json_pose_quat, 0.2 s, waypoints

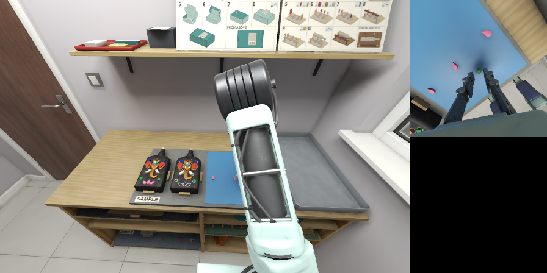R 446 -40 63, -1 1 -100, -48 -88 -1, 27. Base. Camera 5 139 734, 77 4 -64, 5 -100 0
{"arm": {"position": [0.446, -0.040, 0.063], "rotation": [0.004, -0.969, 0.247, 0.005], "gripper": 0.027}, "base": [0.000, 0.000, 0.000]}

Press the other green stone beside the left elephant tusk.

{"arm": {"position": [0.447, -0.042, 0.061], "rotation": [0.002, -0.967, 0.256, 0.004]}}
